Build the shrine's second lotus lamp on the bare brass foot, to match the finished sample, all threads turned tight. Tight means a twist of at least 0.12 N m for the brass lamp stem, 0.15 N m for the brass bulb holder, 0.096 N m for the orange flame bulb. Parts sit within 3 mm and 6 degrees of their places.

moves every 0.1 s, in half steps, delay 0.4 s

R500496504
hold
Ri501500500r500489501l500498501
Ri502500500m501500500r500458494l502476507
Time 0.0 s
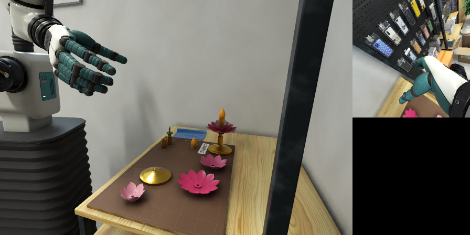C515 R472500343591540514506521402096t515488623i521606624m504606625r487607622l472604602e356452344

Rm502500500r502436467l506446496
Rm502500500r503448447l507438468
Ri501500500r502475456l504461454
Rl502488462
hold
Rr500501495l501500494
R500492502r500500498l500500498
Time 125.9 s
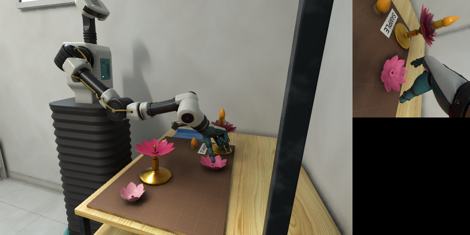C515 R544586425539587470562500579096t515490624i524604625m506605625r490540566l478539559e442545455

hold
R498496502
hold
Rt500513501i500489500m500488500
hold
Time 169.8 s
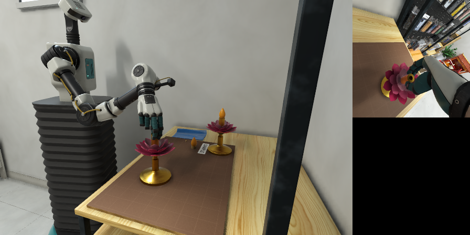C515 R483558410500600501514501401019t514529624i524563625m506564625r490543556l478542551e414550458

hold
R496492504498494500500t502509498i500496499m499495499
R498492504498482500500t501504499i500498499m500498499
R498492502500450500500t500499500i500501500m500501500
R496494502500418500500t499497500i499502500m501503500
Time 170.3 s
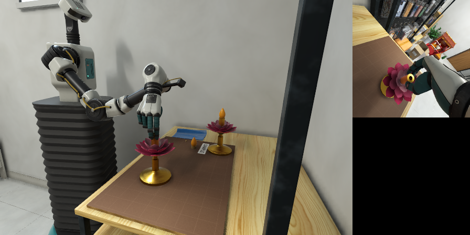C515 R483557410500600501496500400019t514529624i524563625m506563625r490543556l478542551e418548460

R496496502500396498500t499495500i499504500m500504500
R496498502500392500500t499494500i500507500m500506500r500499502l500499501
R498498502500390500500t500496500r500498506l501498505
R500498502502390500500r500499505l500498504
R498498504502390500500i500501500r500499503l501498506
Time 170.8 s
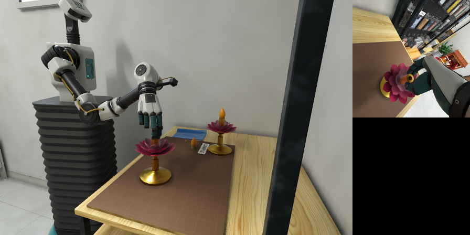C515 R482557410499600500542500409025t515526624i523566626m506566625r490543556l478542551e408553454

R498496504502390500500r500500502
R498496504502390498500r500500502l501499504
R498498502504392498500r500500502l500500502
R498498500504390500500r500500502
R500496500502392500500r500500502
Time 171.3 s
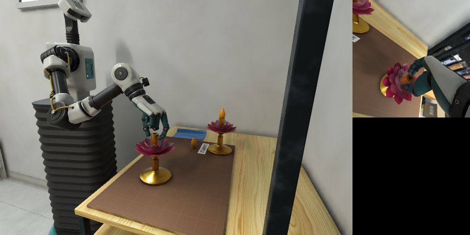C515 R482557410499600498599501487034t515522624i524572626m506571625r490541562l479539558e391547431

R500496502502396498500r500500502
R500498504502402498500
R498496504502430500500r500499501
R498494506500464500500
hold
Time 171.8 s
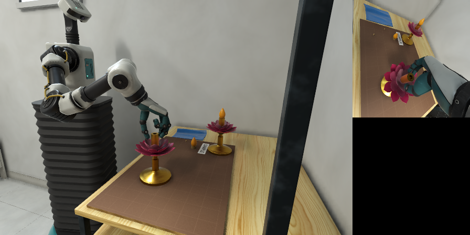C515 R482558410500600500572500570034t515522624i524572626m506571625r490541565l479539559e399535427

hold
hold
hold
Rt500503501i500496500m500496500
Rt500508501i500491500m500492500
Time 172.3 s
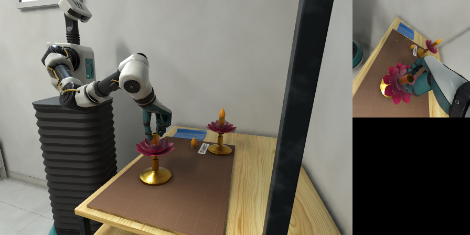C515 R483558410500600500553500585034t515522624i524572626m506571625r490540566l479539559e409529431

Rt501504499i500497499m500497499
Rt500503500i500497500m500497500
Rt500505500i500495500m500495500
Rt500503500i500496500m500496500
Rt500502500m500500499
Rt500504498m500498498
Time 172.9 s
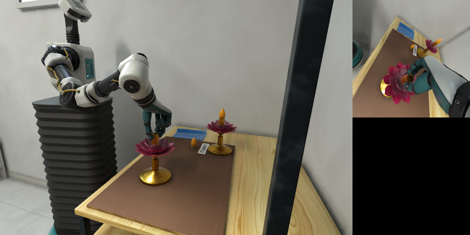C515 R483558410500600500553500585023t515527624i524566625m506566625r490540566l479539559e409529431

Rt501509498i499496499m500496498r500501498l500500498
Rt501510497m500494498r500500497l501500497
R496496502500504500500t501507498m500495499
R496496502500532500500r500500497l501501497
R496496502500568500500r500500497
R496496502500594500500t501508498l500500498
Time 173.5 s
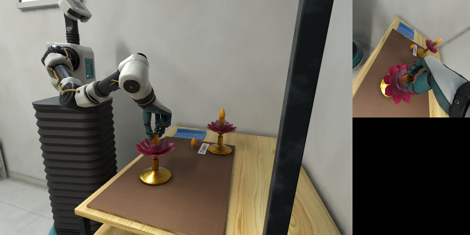C515 R483558410500600500554500584019t515530624i524564626m506565625r490540564l479539557e409529431

R496496504500604498500t501509498i499495498r500500497l500500498
R498496504500606498500t501510498i499494498m500494498l500500498
R498496504500608500500r500501497l500501498
R500496504500612500500l500501498
R500496504498612500500
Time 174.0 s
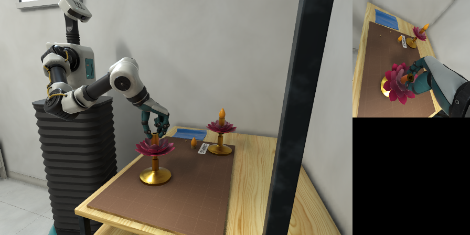C515 R482558410500600500593500537019t515530624i524564625m506565625r491540560l479540554e393537425

R498496504498612500500r499501499l500501499
R498496504498612500500
R500498502500612500500
R500496504500612502500t501510497r500501499
R498496504498612502500
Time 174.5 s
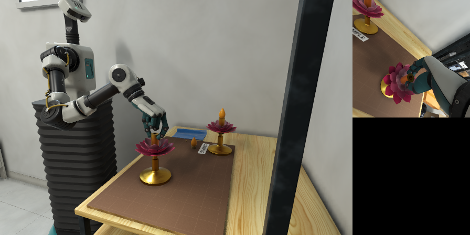C515 R482558410500600500590500456019t515530624i524564625m507564625r490541557l478541551e393550436

R498496504498610502500
R498496504498590502500
R498496504498548502500
hold
hold
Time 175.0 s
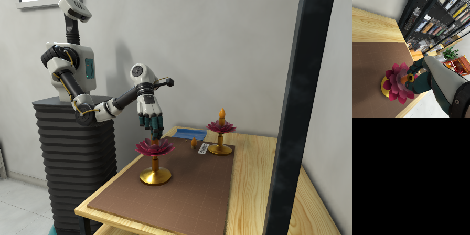C515 R483558410501600501517500401019t515529624i524563625m507564625r490542556l478542551e413551458

hold
R498496504500494500500t501505499i499498499m500497499
R498496504500484500500t499500500i500499500m500499500
R498496502500450500500t500498500i500502500m500502500
R498496502502418500500t500496500i500504500m500504500
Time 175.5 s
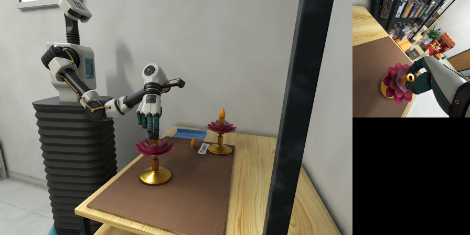C515 R483558410500600500496500400019t515530624i524563625m507564625r490542556l478542551e418548461

R496496502500396500500t500493500i500507500m500507500r500499502l500499501
R496496500500392500500r500497503l500499504
R498496502500388500500t500497500m500503500r500498506l500499503
R498496502500390500500r500499504l501499505
R498494504500392498500r500500503l500500503
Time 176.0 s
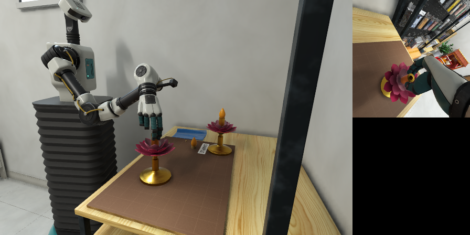C515 R483558410500600500550500413030t515524624i524569625m507570626r490542557l478541552e408553454

R498494504502390498500r500500502l500500503
R498494504504390498500r500500502l500500502
R498494500502392500500r500500502
R500494500502392498500r500500502
R500494500502392498500r500500502l501500501
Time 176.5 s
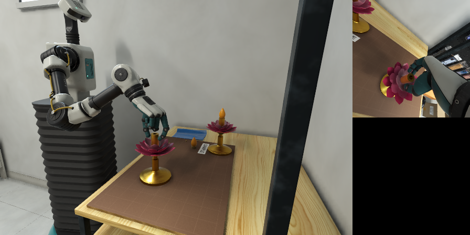C515 R482558410499600499598501479034t515522624i524571625m507572626r490540562l478540557e390547431

R500496502502396498500
R500496502502400500500l500499501
R498494504500430500500
R498492506500464500500
hold
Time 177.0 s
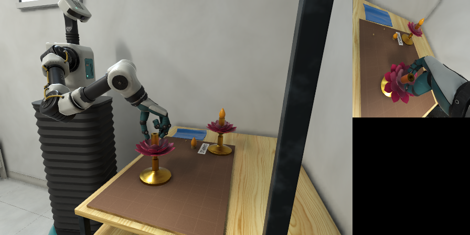C515 R482558410500600500577500563034t515522624i524571625m507572626r490540565l479540559e399535427

hold
hold
Rt500509500i500490500m500490500
Rt500503500i500498500m500498500
Ri500497500m500497500
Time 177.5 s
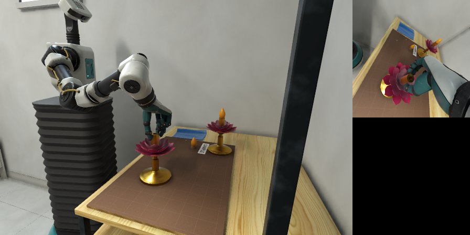C515 R483558410500600500553500585034t515522624i524571625m507572626r490540566l478539560e409530431

Rt500504500i500494500m500494500
Rt500504500i500494500m500494500
Ri499494500m500494500
Ri499499499m499498498
Rt501508498i499497499m499496498r500501498l501500498
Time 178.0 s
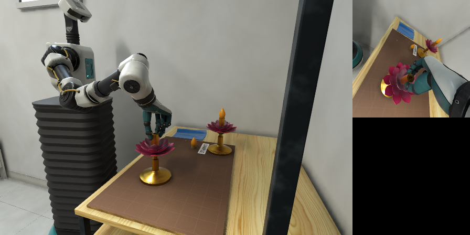C515 R483558410500600500554500584024t515526624i524566626m507566626r490540566l478539560e409530431

Rt501512497i499495498m499494497r500500497
Rl501501497
R498496502500514500500t501512497i499493498m500492497r500500497
R498498500500550500500r500500497l501500497
R496496502498582498500r500500497l500500498
R496496502498600498500r500500497l500500498
R496498502500606498500r500500497l500500498
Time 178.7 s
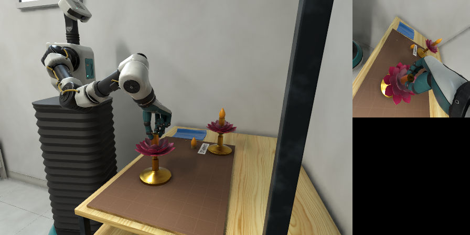C515 R483558410500600500554500584019t515529624i524563625m506564626r490540563l479539557e408530430

R498498502502610500500
R498498504500610500500r500501498l500501498
R498498504500612500500
R498496504498612500500
R498496502498612500500r499501499l500501499
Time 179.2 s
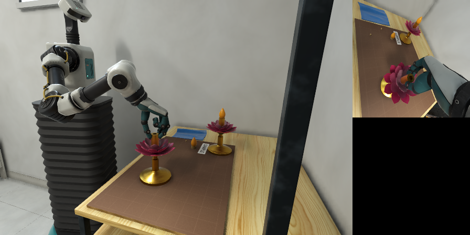C515 R483558410500600500598500519019t515529624i524562626m507564626r491540558l479540553e389540426

R498498502498612500500
R498498502498614500500
R498498502500614502500t500512497r500502499
R498496504500610504500
R498496504498604504500
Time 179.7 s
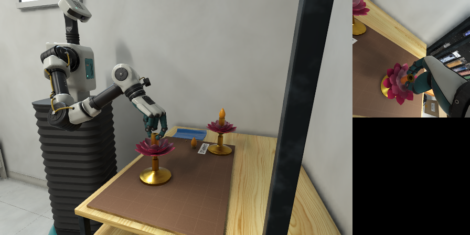C515 R483558410500600501580500440019t515529624i524562625m507563626r490541557l478541552e399553443

R496496504498570502500
R496496504498532500500
hold
hold
R498496504500492502500t501509498i499496499m500494498
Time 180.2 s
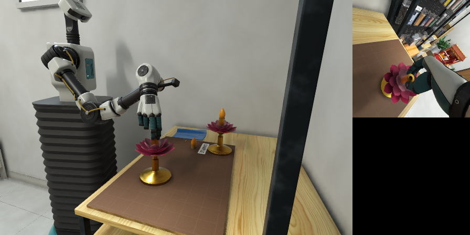C515 R483558410500600500502500400018t514529624i524562625m507563626r490543556l478541551e417548460

R498496504500482502500t500503499i500499499m500498499
R496498502500448500500t500499500i500501500m500501500
R496498502500416500500t499497500i500503500m500503500
R496496502500396500500t499495500i500504500m500505500
R498496502500392500500t499493500i500509500m500508500r500498504l500499501
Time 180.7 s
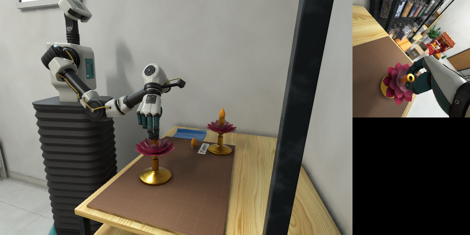C515 R483558410500600500498500400019t515529624i524562626m507564626r490543556l478541551e417548460

R500496502500390498500t500496500m500505500r500499504l501498505
R498496502502388498500t501498500i500504500r500498507l500499504
R498494504502388498500r500500504l500499503
R498494504502390500500r500500503l500500502
R498494504502390498500r500500502
